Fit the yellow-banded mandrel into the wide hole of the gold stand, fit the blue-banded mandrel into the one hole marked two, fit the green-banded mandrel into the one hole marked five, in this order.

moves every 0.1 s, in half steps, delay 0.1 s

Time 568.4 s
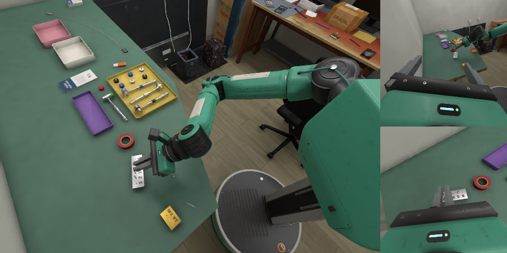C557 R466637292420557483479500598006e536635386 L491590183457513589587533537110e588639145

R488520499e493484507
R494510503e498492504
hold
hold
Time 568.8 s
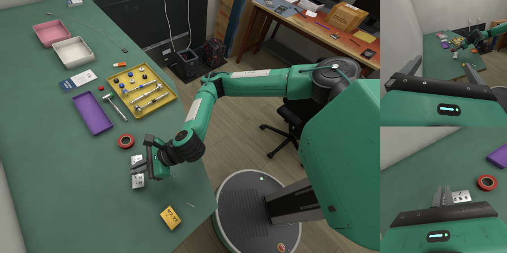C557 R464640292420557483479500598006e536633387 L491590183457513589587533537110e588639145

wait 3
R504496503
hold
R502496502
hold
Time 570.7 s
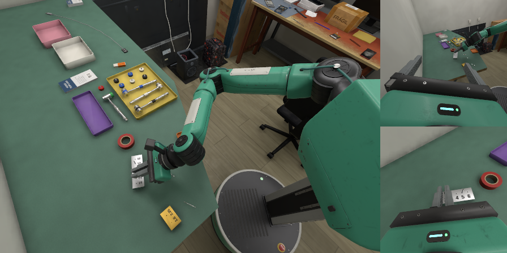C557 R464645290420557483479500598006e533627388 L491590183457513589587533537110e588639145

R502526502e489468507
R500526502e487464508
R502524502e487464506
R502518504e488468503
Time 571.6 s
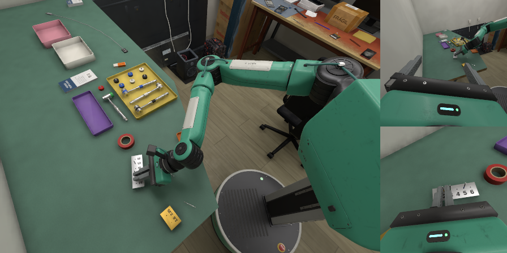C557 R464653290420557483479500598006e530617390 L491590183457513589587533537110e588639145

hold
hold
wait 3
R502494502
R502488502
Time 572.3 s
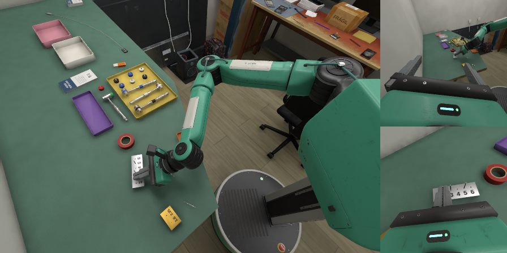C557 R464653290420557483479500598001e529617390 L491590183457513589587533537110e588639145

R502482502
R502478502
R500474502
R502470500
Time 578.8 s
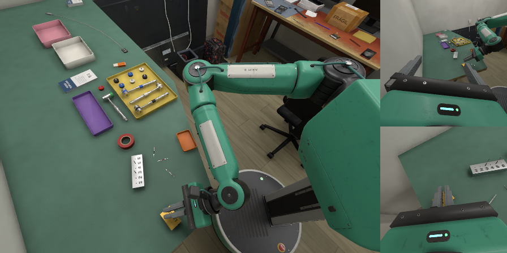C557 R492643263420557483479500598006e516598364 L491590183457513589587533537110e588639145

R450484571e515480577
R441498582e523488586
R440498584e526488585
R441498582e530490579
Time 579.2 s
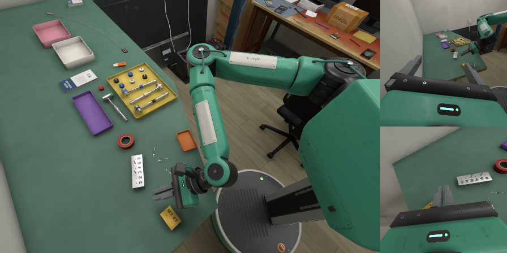C557 R481640277420558483479500598006e520595381 L491590183457513589587533537110e588639145

R443498581e531488575
R443498579e530486567
R443500579
R450506571
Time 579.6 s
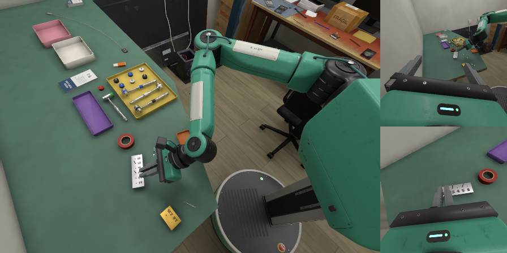C557 R469640294420557483479500598006e526592396 L491590183457513589587533537110e587639145

R463516557
R478522535
R492522515
R498514504
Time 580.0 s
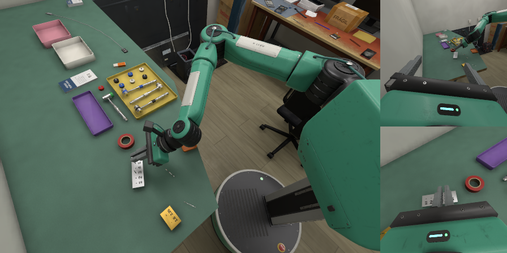C557 R461643303420557483479500598006e530594401 L491590183457513589587533537110e587639145

hold
hold
hold
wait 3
R504504502
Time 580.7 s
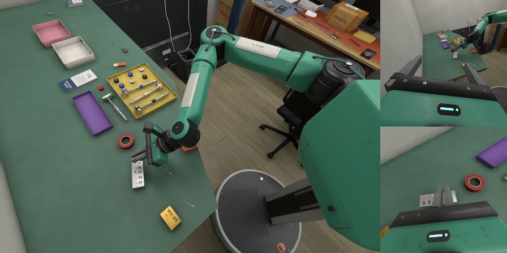C557 R461645303420557483479500598006e530595401 L491590183457513589587533537110e587639145

R506510499e498500496
R504516500
R502518502
R502522502
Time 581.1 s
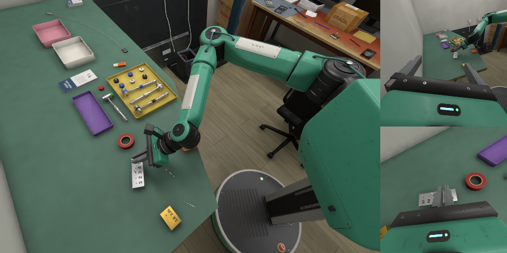C557 R462648303420557483479500598006e530596401 L491590183457513589587533537110e588639145

R502520502
R502518502
R502514502
R502508502
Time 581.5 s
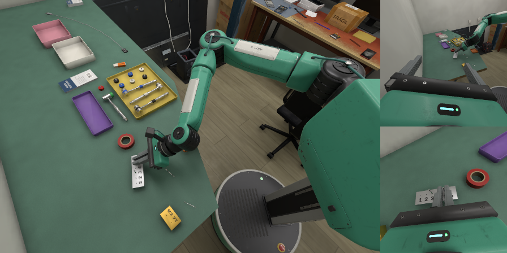C557 R462652303420557483479500598006e530598400 L491590183457513589587533537110e588639145

hold
hold
hold
R502498502500500500494
hold
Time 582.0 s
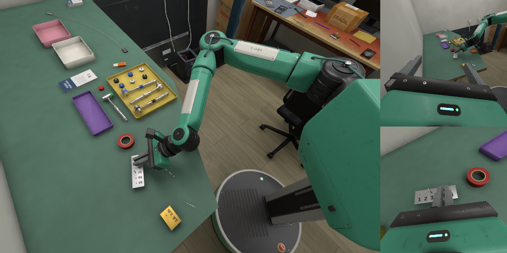C557 R462653303420557483479500598004e530599400 L491590183457513589587533537110e588639145

hold
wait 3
R502494502
R502488502
R502482502
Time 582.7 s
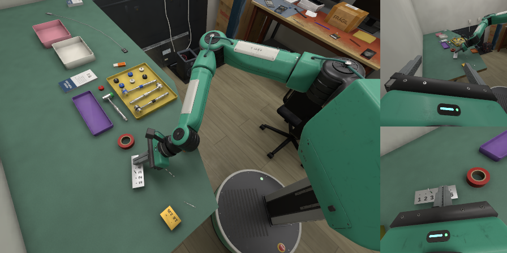C557 R462652303420557483479500598001e530598400 L491590183457513589587533537110e588639145

R502480502
R502476502e498486500
R500470500e496478498
R502460500
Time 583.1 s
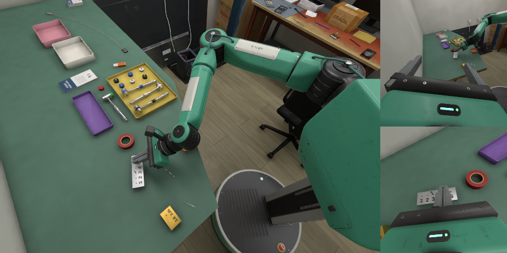C557 R462648303420557483479500598001e530595401 L491590183457513589587533537110e588639145

R503454494
R509458473
R514472448
R517498440e469502445
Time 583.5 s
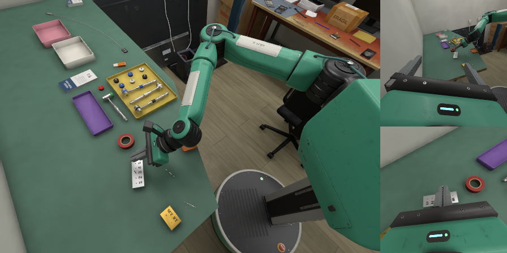C557 R463640299420557483479500598001e527592397 L491590183457513589587533537110e588639145

R514522446
R508534469
R505536491
R502526504
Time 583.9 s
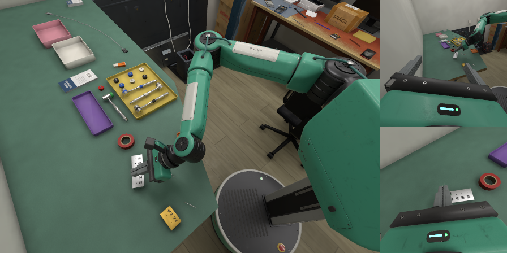C557 R465644290420558483479500598001e524596390 L491590183457513589587533537110e588639145

R502516504
R502506502
hold
hold
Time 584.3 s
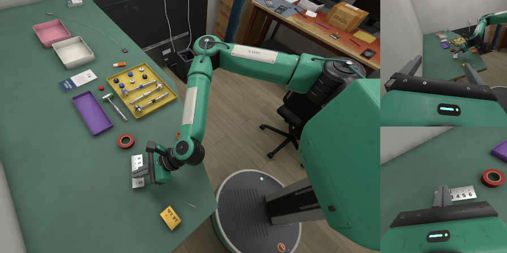C557 R465648290420557483479500598001e524597390 L491590183457513589587533537110e588639145

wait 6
R500500502
R500504504
hold
R502504502
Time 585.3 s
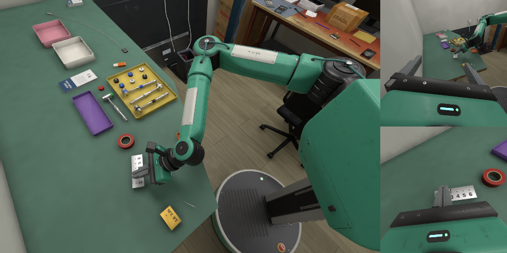C557 R464648290420558483479500598001e524598390 L491590183457513589587533537110e588639145

R502502502
R502502502
hold
R502500502
R502502502
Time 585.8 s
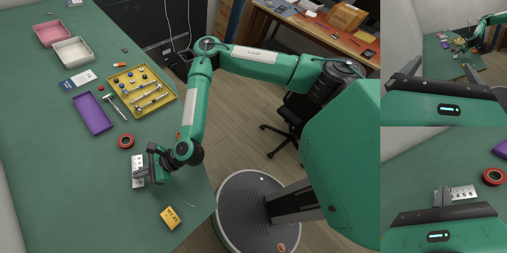C557 R465649290420557483479500598001e524598390 L491590183457513589587533537110e588639145

R500504502
R500504502
hold
hold
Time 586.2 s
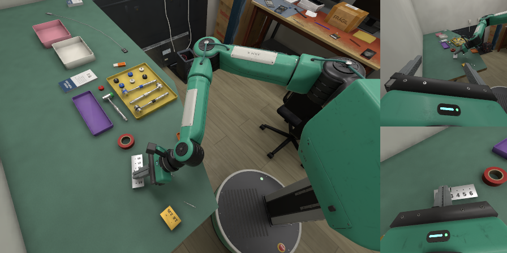C557 R464650290420558483479500598001e524599390 L491590183457513589587533537110e588639145

hold
R502502502
R502506502
R502510502
R502510502e497500494
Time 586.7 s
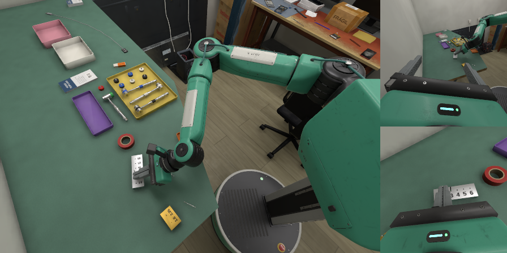C557 R465652290420557483479500598001e524600390 L491590183457513589587533537110e588639145

R502508502
R500504502
hold
hold
hold
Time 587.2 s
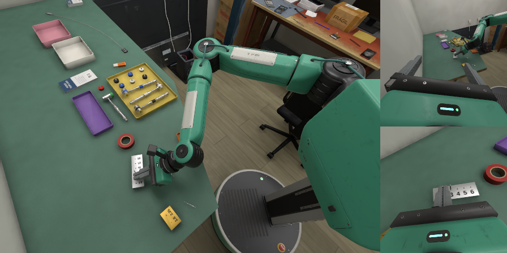C557 R465653290420557483479500598001e524600389 L491590183457513589587533537110e588639145

R502502502500500500510
R502502502500500500507
hold
hold
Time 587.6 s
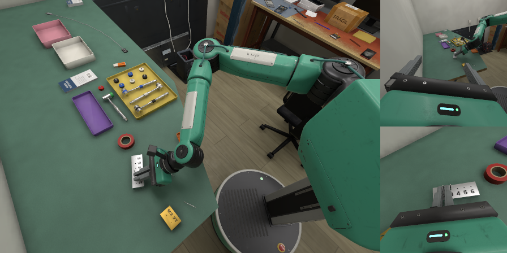C557 R465653290420557483479500598006e524600389 L491590183457513589587533537110e588639145

hold
hold
R500488502
R500476502
R502462502
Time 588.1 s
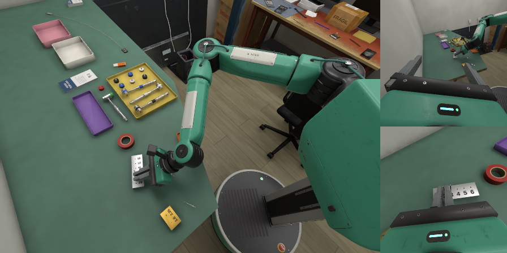C557 R464651290420557483479500598006e524599389 L491590183457513589587533537110e588639145

R503458506
R498462516
R495472527
R495490525
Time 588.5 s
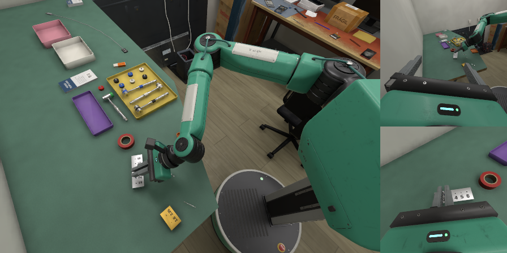C557 R464644293420557483479500598006e525595393 L491590183457513589587533537110e588639145

R498504514e503494506
R501508506e500500500
Re500504500
hold
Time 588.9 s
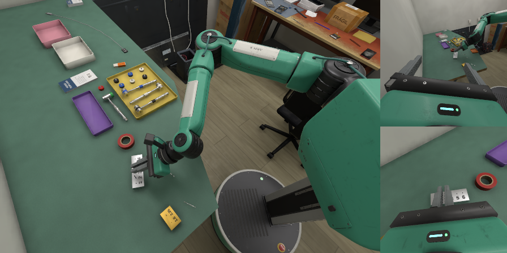C557 R463645294420557483479500598006e526595394 L491590183457513589587533537110e588639145

hold
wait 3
R502504504
R502512504
R502518504
